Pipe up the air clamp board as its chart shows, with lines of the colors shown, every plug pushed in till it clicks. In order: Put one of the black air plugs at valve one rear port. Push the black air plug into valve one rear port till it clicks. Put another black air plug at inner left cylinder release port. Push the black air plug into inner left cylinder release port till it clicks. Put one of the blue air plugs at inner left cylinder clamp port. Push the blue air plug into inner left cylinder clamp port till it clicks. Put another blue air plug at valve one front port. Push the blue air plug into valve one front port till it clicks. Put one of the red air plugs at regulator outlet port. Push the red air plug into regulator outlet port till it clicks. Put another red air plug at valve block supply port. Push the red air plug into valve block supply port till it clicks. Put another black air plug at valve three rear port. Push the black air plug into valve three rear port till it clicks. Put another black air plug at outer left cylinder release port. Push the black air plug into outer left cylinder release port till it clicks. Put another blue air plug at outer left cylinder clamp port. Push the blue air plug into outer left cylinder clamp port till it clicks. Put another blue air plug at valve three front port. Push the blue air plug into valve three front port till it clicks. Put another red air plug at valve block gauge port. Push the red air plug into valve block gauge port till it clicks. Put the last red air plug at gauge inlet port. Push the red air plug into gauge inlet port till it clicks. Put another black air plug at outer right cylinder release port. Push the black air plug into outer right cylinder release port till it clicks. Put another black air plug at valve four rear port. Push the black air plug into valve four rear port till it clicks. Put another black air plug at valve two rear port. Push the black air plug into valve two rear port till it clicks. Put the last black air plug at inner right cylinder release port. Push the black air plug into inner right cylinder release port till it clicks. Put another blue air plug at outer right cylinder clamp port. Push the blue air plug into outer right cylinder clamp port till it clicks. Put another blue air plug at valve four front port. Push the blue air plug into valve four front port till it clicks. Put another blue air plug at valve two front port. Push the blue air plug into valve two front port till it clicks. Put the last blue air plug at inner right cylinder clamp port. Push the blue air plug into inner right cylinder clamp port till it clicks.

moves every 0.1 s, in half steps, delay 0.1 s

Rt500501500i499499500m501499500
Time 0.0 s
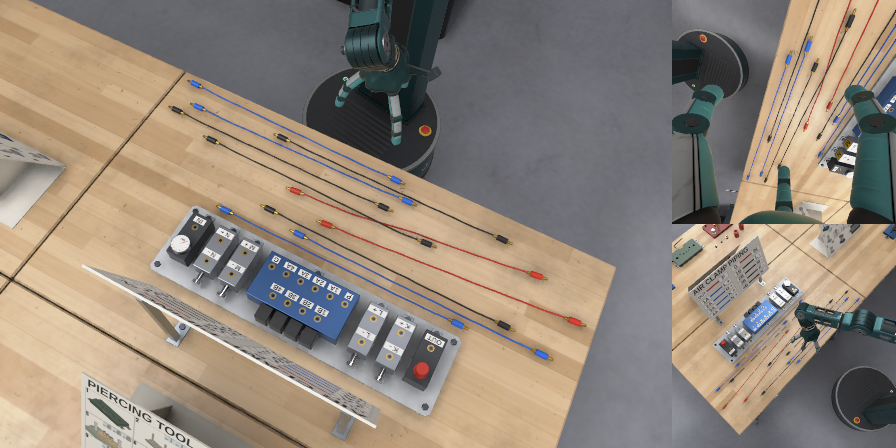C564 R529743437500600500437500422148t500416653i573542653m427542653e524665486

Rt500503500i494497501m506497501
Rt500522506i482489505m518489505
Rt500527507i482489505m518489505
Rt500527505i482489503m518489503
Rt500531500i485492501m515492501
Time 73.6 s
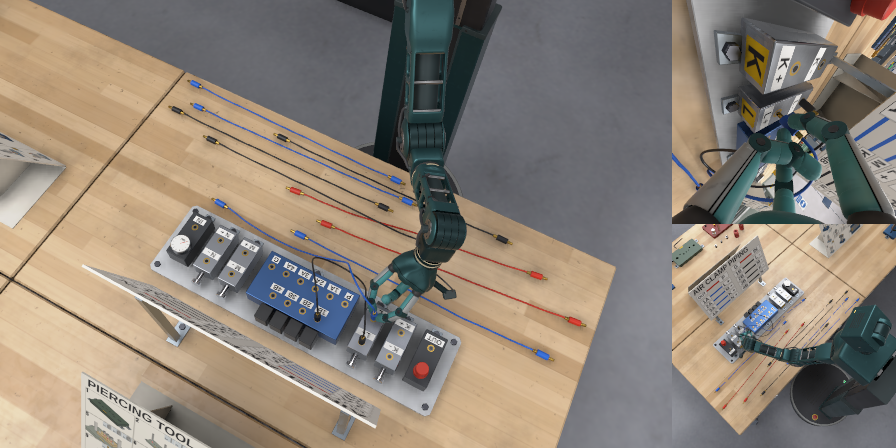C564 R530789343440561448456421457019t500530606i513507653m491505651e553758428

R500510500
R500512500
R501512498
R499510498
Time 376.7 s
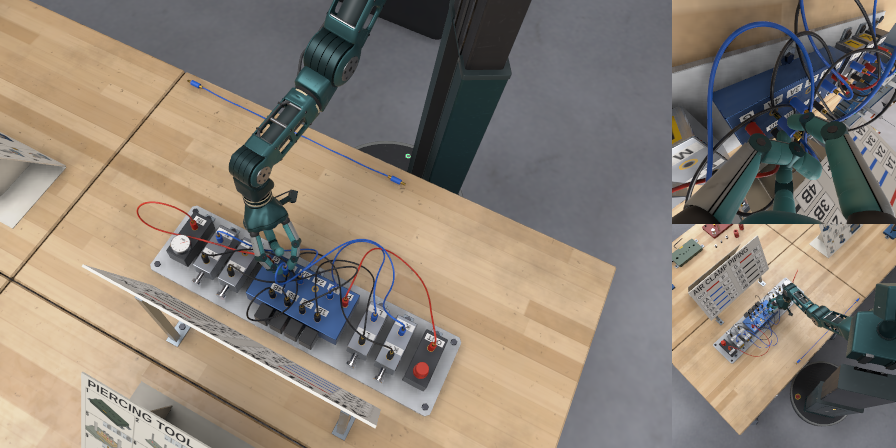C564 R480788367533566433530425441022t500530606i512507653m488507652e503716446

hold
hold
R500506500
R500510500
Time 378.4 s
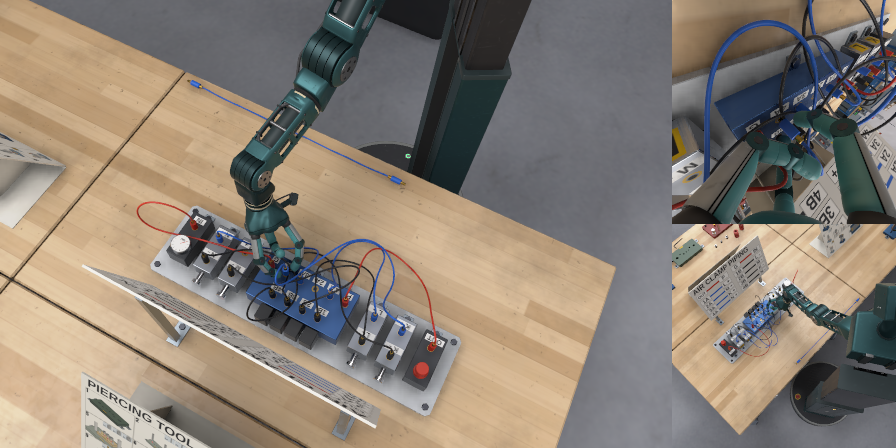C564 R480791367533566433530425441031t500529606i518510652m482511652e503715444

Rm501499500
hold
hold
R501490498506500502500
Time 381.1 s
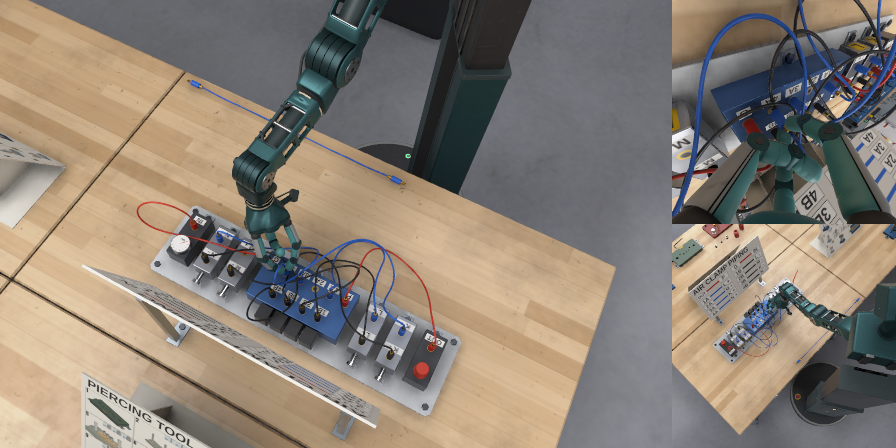C564 R480787366530572438533431435017t500529604i509505652m491505652e504714442

R501526502
R501524502504500499500t500500499
hold
hold
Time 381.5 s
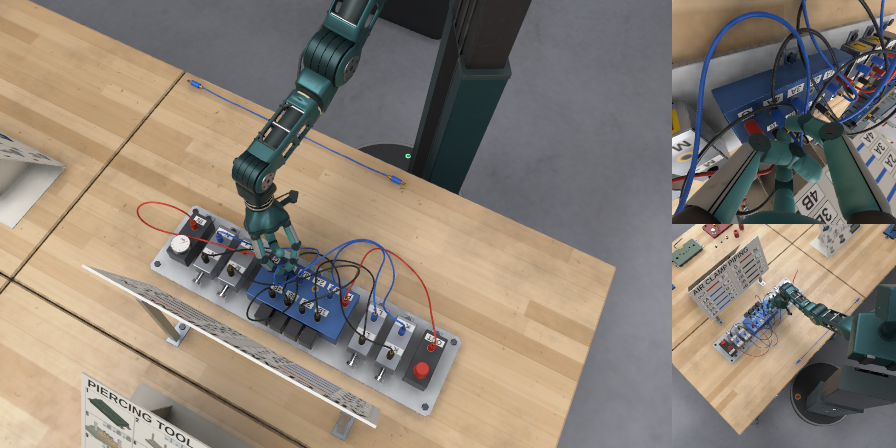C564 R480787366530572438533431436017t500529603i509505652m491505652e503712441

Rt500500501
Rt500500502
R503516503
R505510504
R503504503
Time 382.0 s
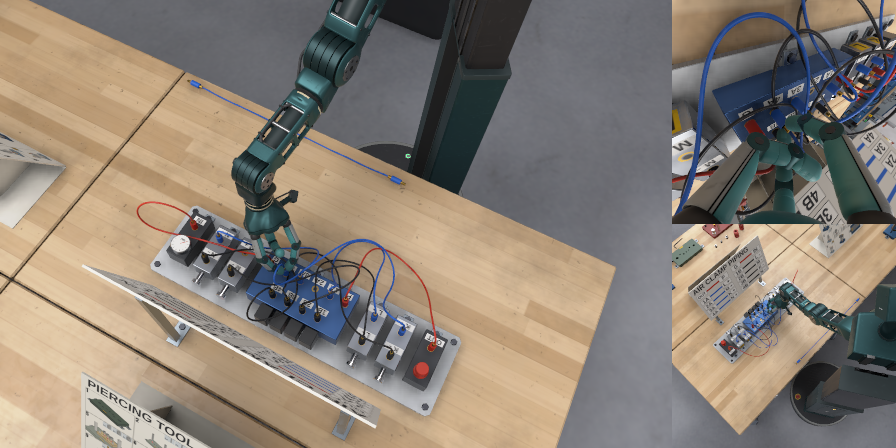C564 R480787366530572438533431435017t500529605i509505652m491505652e503713442

R503500503
R503498503
Rt500500498
R502500501
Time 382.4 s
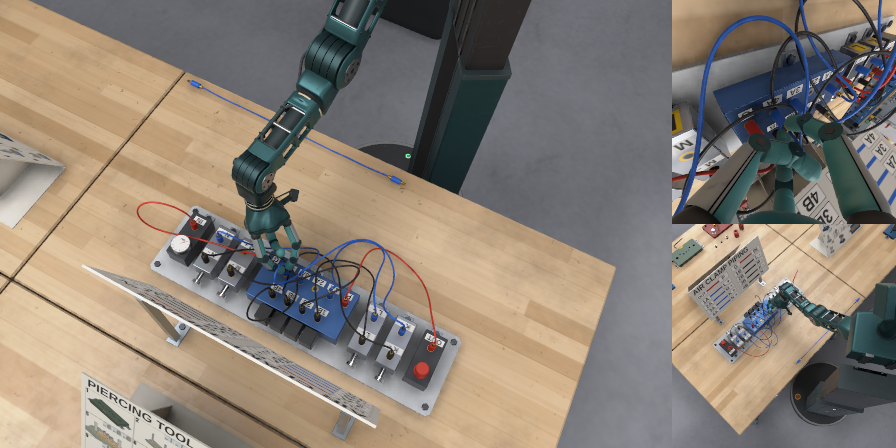C564 R480787367530573439532432434017t500529604i509505652m491505653e504715443

Rt500500499
Rt500500501
hold
Rt500500502i505503499m495503500
Rt500500502i508504499m492504499
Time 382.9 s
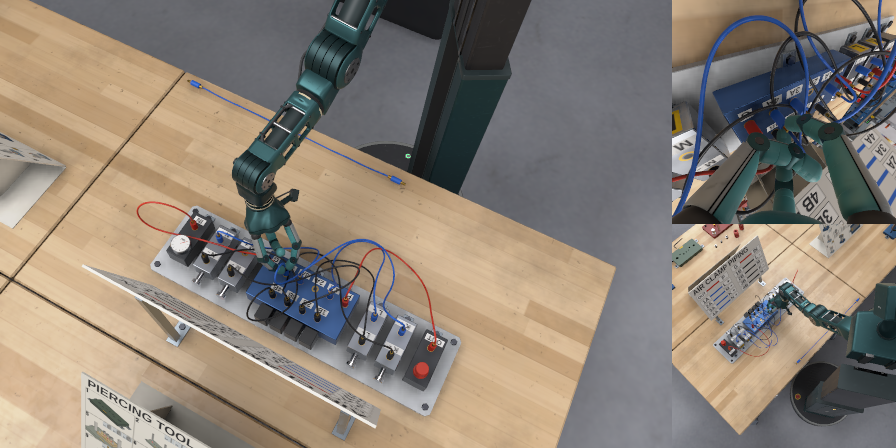C564 R480787367530573439532432434018t500529605i509505652m490506653e504714442

R500500500
Ri509505500m492505499
Rt500500498i504502501m497502501
Ri501501501m500500501
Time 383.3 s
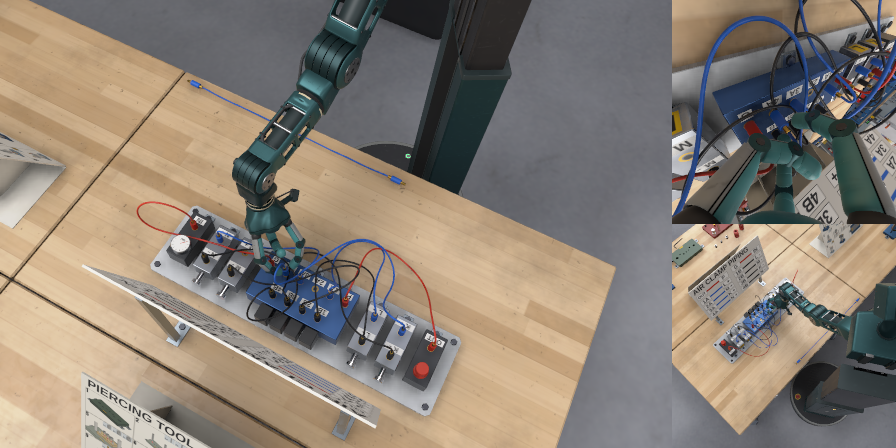C564 R480787367530573439533432434032t500529606i518511651m481511652e504714442

Ri499499501
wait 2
Rt500500501
hold
Rt500500502
hold
R499500502
R496500507
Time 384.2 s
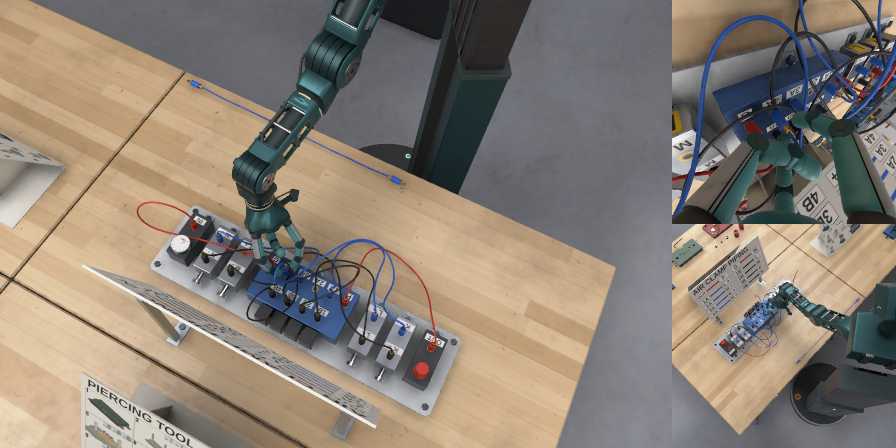C564 R480787367530573439533432434030t500529606i517510652m483510652e504714442

R494500515
R489500524
R490502530
R503502528
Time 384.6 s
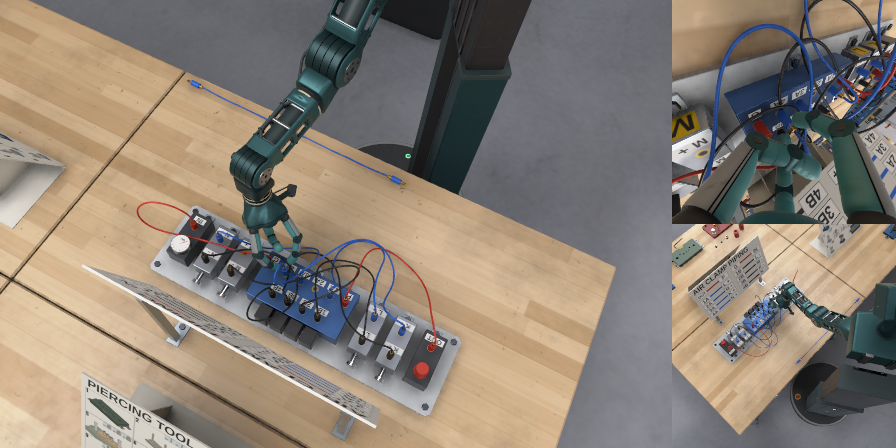C564 R478787371530573439533432434030t500529606i517510652m483510652e504718446

R518506526
R527510524
R530512521
R523520515
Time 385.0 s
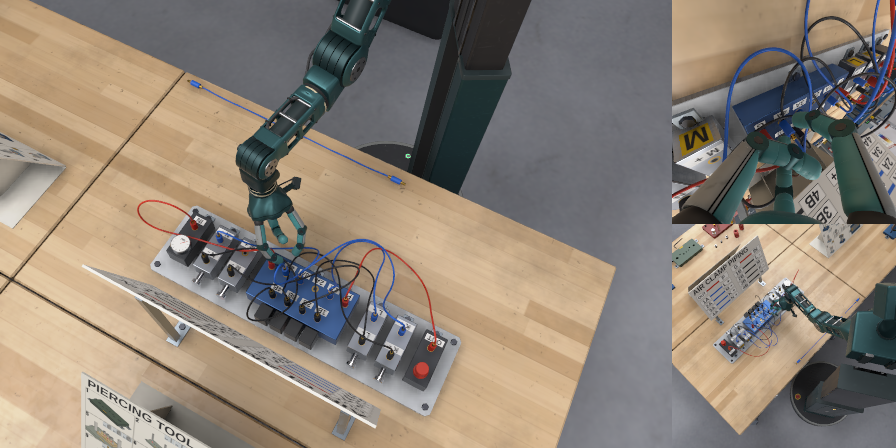C564 R482788375530573439533432434033t500529606i517510652m478513654e509724452

R512528509
R507528506
R505524504
R509520498
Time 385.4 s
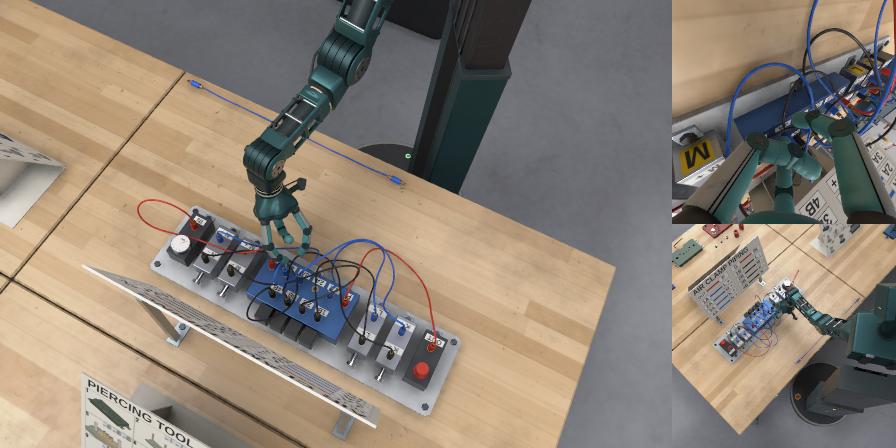C564 R484792376530573438533432435033t500529606i517510652m478513654e510724452

R514514495
R516512494
R516508494
R516502494
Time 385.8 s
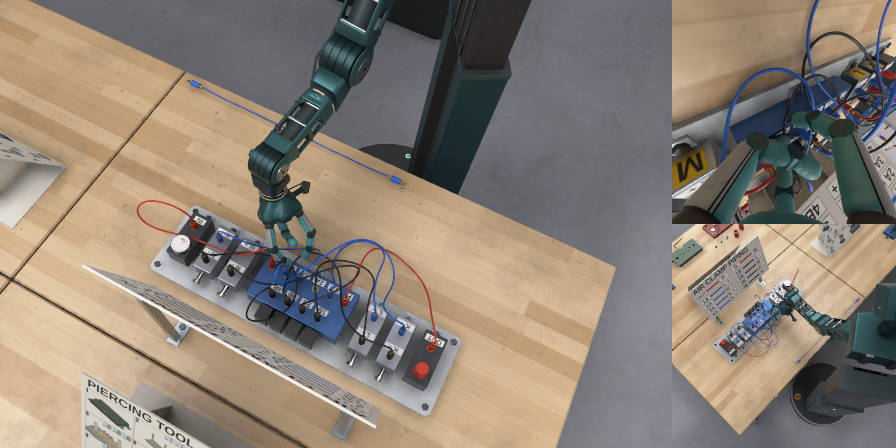C564 R486793375530573439533432435032t500529606i517510652m480512653e511724452

R514496495
R509486496
R503476497
R490476497
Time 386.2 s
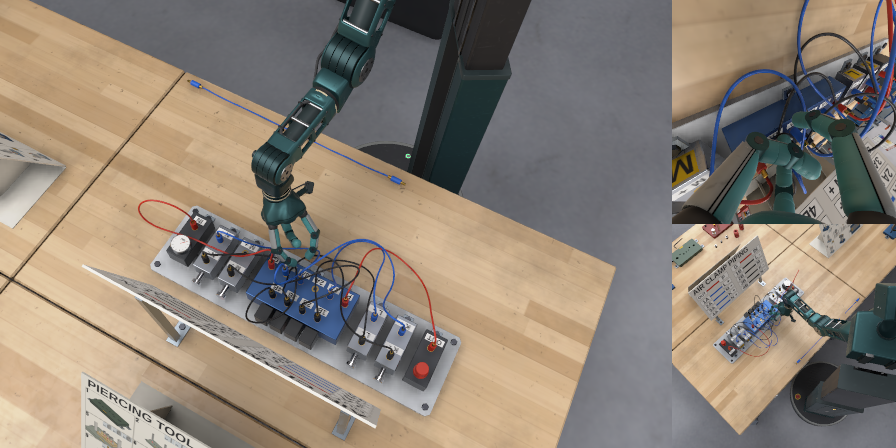C564 R488791374530573439533432434030t500529606i517510652m482510653e512725452

R478480496
R468488495
R464492494
R463494490
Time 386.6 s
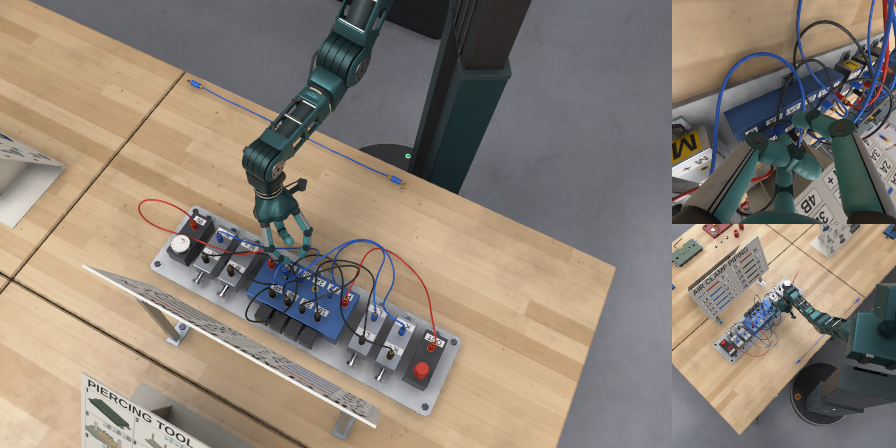C564 R482788373531573439532432434030t500529606i517510652m483510653e508722450

R470496488
R487498480
R504498472
R511498474
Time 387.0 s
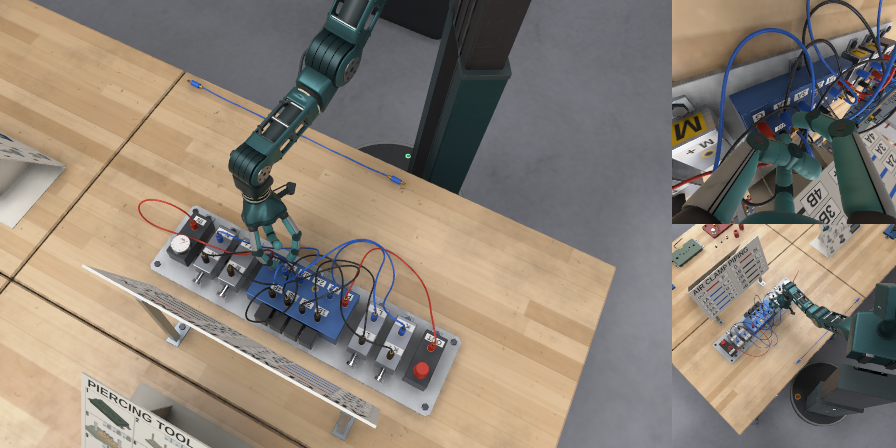C564 R479787369531573439532432435030t500529606i517510652m483510653e504716444

R511500482
R505500489
hold
hold
